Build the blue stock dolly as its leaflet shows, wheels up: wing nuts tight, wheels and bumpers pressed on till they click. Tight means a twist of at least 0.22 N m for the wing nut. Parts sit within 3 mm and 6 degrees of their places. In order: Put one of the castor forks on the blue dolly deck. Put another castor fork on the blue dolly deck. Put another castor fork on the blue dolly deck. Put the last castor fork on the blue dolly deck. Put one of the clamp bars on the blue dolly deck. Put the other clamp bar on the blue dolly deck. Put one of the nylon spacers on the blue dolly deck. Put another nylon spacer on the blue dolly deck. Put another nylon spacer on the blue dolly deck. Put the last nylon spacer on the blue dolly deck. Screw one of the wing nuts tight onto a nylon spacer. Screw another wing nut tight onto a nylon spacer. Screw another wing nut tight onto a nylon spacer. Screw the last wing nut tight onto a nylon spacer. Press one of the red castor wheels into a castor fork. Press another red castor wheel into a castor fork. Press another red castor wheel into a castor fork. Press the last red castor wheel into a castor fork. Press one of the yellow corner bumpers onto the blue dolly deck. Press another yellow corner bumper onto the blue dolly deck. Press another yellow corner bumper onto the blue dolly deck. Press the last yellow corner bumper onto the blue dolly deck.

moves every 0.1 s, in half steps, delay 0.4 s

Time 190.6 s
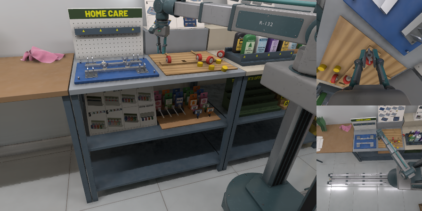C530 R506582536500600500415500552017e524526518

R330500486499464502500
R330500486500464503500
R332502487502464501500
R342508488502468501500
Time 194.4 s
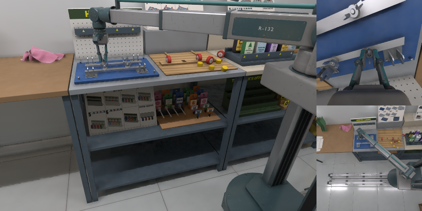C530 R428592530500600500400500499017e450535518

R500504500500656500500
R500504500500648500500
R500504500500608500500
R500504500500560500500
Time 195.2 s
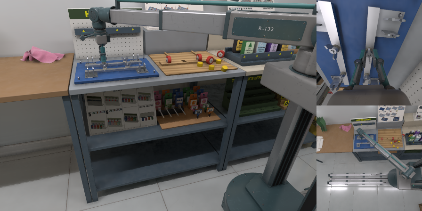C530 R428592530500600500466500594017e450535517

R500500500
hold
hold
hold
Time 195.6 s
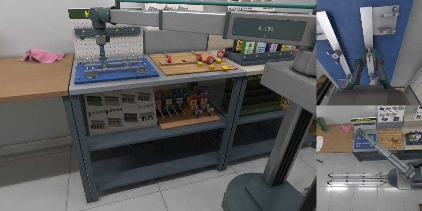C530 R428592530500600500476500597017e450535517

R500500500500500500514
R500500500500500500513
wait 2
R500494500
R498476499
R498464503500500500470
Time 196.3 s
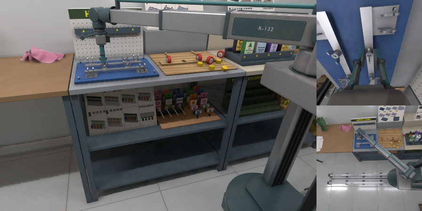C530 R428592530500600500476500597029e450535517

R496468515
R493482528
R490496538
R489504543
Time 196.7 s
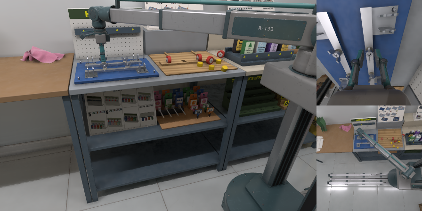C530 R428590530500600500476500597028e450534517

R493518528
R496520512
R500516503
R508512499500502500500
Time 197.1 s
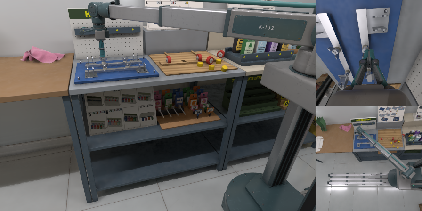C530 R427587534500600500476500597000e449531520

R533506493500506500500
R550502481500510500500
R552500462500512500500
R536500444500512500500
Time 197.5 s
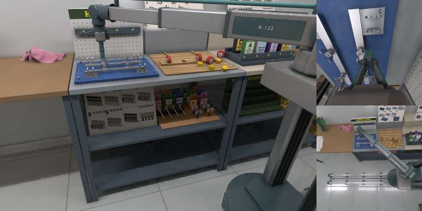C530 R426590536500600500476500597000e448533523

R506502434500512500500
R478500437498512499500
R449500455500512500500
R434500481500512500500
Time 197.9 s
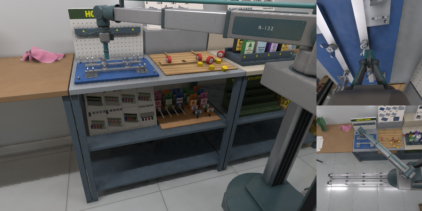C530 R433590533500600500482500598000e454533521

R431500510500510500500
R443500537500512500500
R467500558500512500500
R496500566500512500500
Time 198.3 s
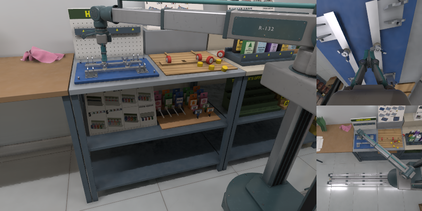C530 R430590524500600500489500599000e453534512

R529500561500512500500
R554500545500512500500
R569500513500512500500
R570500486500512500500
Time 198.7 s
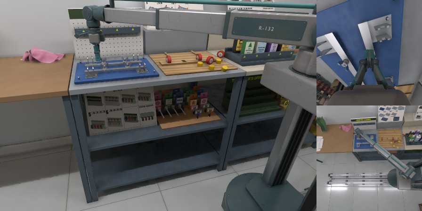C530 R421590529500600500495500600000e444534515

R556500458500512500500
R530500439500512500500
R495500432500512500500
R467500441500512500500
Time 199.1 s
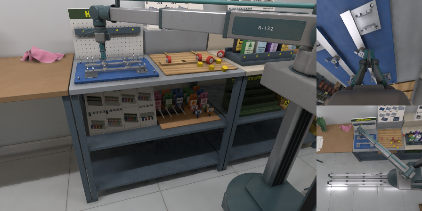C530 R429591535500600500502500600000e449534523

R442500464500512500500
R431500491500512500500
R434500522500512500500
R449500546500512500500
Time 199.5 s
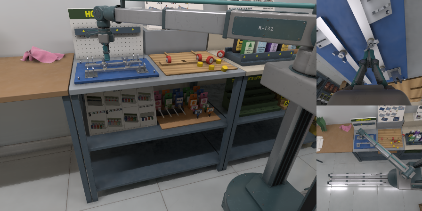C530 R434590526500600500510500600000e456534515

R478500564500512500500
R509500566500512500500
R540500557500512500500
R560500534500512500500
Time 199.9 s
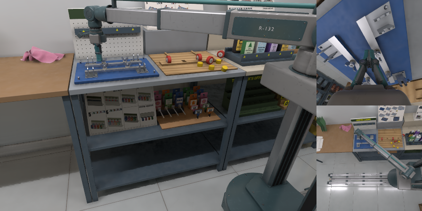C530 R423590525500600500517500599000e447534512

R570500502500512500500
R565500472500512500500
R548500449500512500500
R518500435500512500500
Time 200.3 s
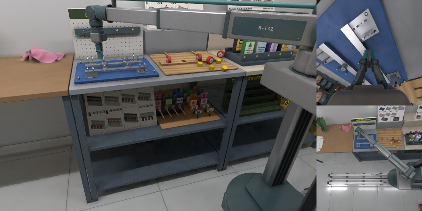C530 R425591535500600500524500597000e445534521

R483500434500512500500
R458500447500512500500
R437500473500512500500
R431500504500512500500
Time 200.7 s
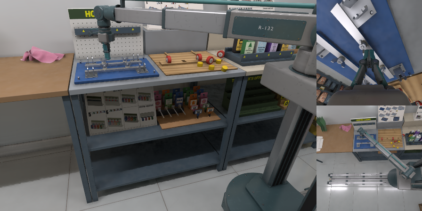C530 R434590531500600500530500595000e455534519

R439500536500512500500
R458500553500512500500
R489500565500512500500
R522500563499512502500
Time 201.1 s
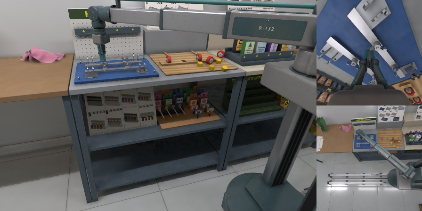C530 R428590523500600500537500593000e451534511

R549500548500512500500
R564500522500512500500
R567500489500512500500
R558500462500512500500
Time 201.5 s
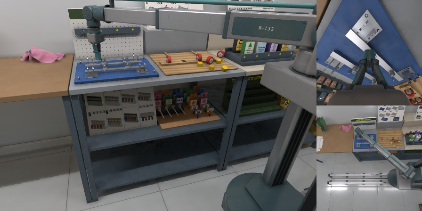C530 R422590531500600500544500590000e443534518

R539500441500512500500
R508500432500512500500
R474500439500512500500
R451500456500512500500
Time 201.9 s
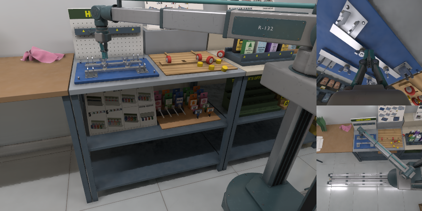C530 R431590535500600500550500587000e451534522

R432500482500510500500
R432500515500512500500
R444502545500512500500
R462498554500510500500
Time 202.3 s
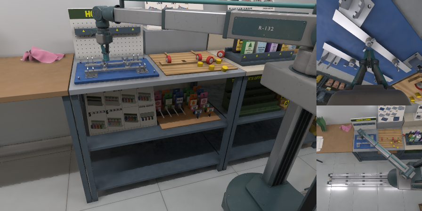C530 R432590525500600500556500583000e455534513

R481488544
R500480523500504500540
R520480503499502502540
R536486493500500500540
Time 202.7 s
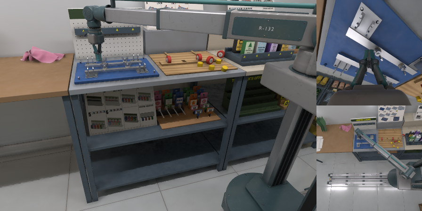C530 R422590527500600500562500579000e445534514

R541496489500500500540
R535500492500500500533
R522504494
R510506497
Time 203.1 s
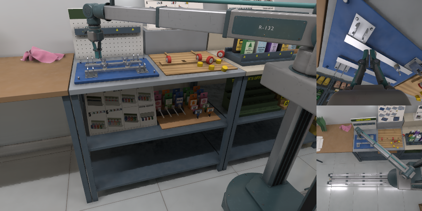C530 R422588531500600500563500577007e443532519

hold
hold
hold
R500512500500486500500
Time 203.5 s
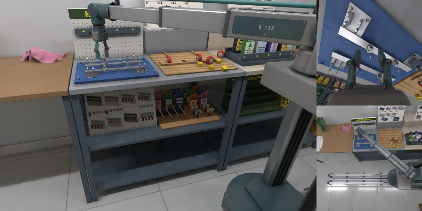C530 R428588529500600500563500577046e449531517

R500522500500474500500
R499530502500466500500
R499528502500468500500
R500520500500478500500
hold
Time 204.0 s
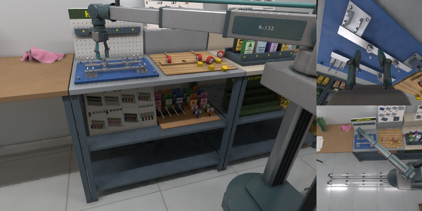C530 R428589529500600500562500578046e450532517

hold
R500500500500500500460
R500500500500500500460
R500500500500500500460
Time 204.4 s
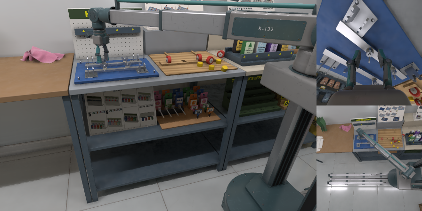C530 R428593529500600500547500588046e450536517

R500500500500500500460
R500500500500500500464
hold
hold
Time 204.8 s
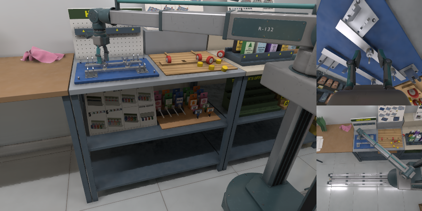C530 R428594529500600500546500589045e450536517

hold
hold
hold
R498500499500550500500
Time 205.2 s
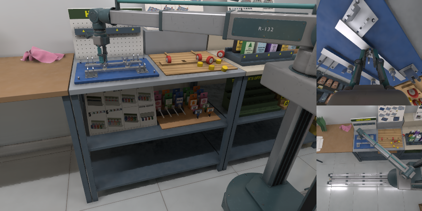C530 R428594530500600500546500589017e450536517

R498500499500600500500
R498500499500638500500
R498500499500648500500
R498500499500644500500
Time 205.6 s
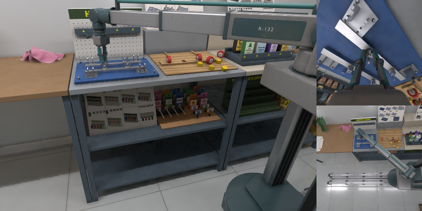C530 R428594530500600500547500588017e450536517

R498500499500634500500
R498500499500626500500
R498500499500622500500
R498500499500620500500
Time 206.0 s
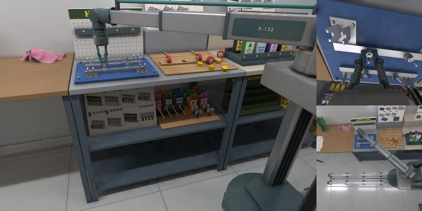C530 R428594530500600500594500534017e450536517

R498500499500616500500
R500500500500594500500
R502500501500570500500
R502500501500550500500
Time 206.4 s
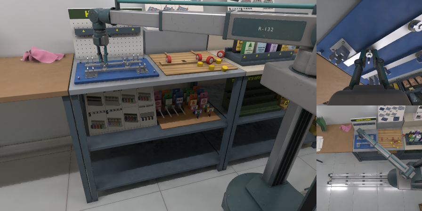C530 R428594530500600500593500464017e450536517

R501500498500542500500
R501500498500542500500
R501500498500542500500
R501500498500542500500
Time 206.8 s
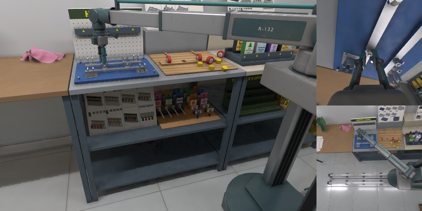C530 R428594529500600500563500422016e449536517

R501500498500540500500
R501500498500540500500
R501500498500540500500
R500500500500490500500
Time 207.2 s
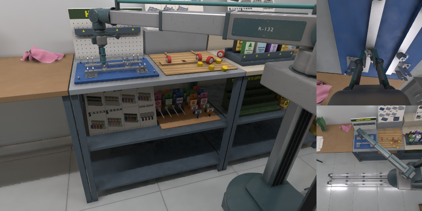C530 R428594530500600500544500410016e450536517

hold
hold
hold
hold
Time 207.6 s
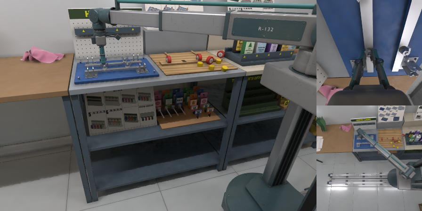C530 R428594530500600500524500403016e450536517

R500500500500498500522
hold
hold
hold
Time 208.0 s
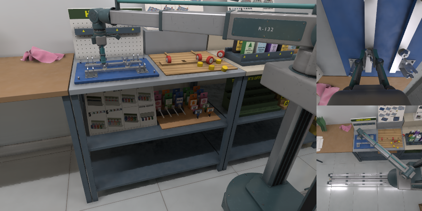C530 R428594530500600500534500406016e450536517

hold
hold
hold
hold
R503474500
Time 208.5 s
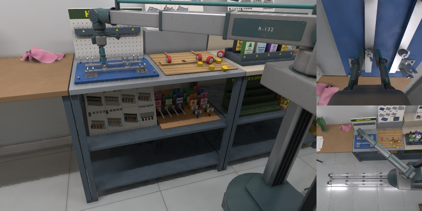C530 R428594530500600500535500406036e450536517

R513450503500500500527
R551432512
R595432521500502500500
R635450529500504500500
R655470533
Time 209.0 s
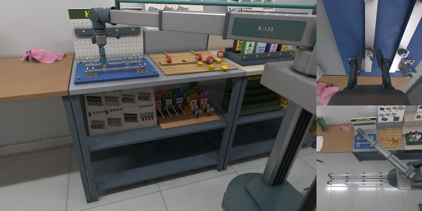C530 R428592530500600500535500406038e450536517

R662488533500504500500
R665496536500504500500
R667498537
R665500536498504499500
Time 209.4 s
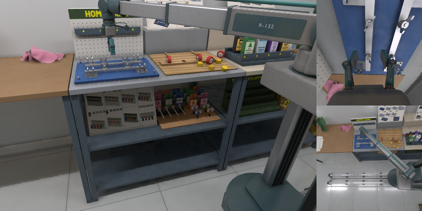C530 R444581533500600500534500406065e462526519

R665500536500504497500
R665502536500506497500
R667502537
R665506536500504500500
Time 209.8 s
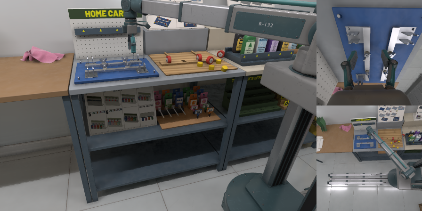C530 R471581539499600500532500405065e488525523

R652518533500504500500
R631532527
R589542519
R550544511501502498500
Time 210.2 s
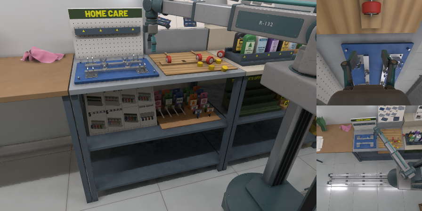C530 R499581546500600500529500404065e514525528

R519536505
R506522502
R502510501
R500504500
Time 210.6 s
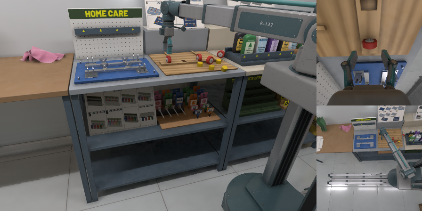C530 R519586550499600500528500404065e535529531

hold
hold
R500516497
R500532497500502500500
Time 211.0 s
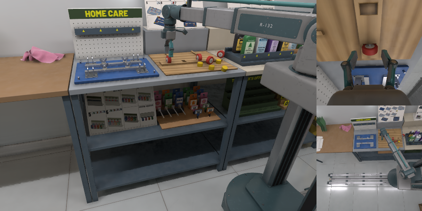C530 R520590550500600500527500404065e537533531

R500542497
R501540498
R501528498
R500518500
R500510500
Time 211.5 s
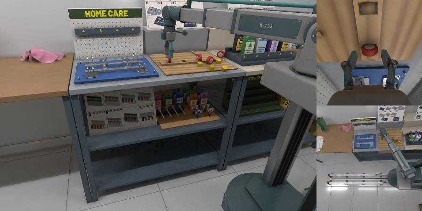C530 R520592550500600500527500404065e537535531

hold
hold
R500500500500500500460
R500500500500500500460
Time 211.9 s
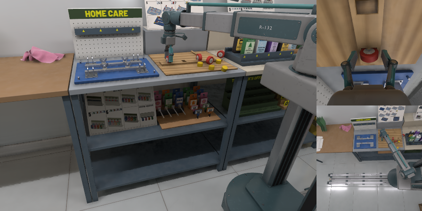C530 R520597550500600500526500403065e537539531

R500500500500500500460
hold
R500500500500500500460
R500500500500500500490
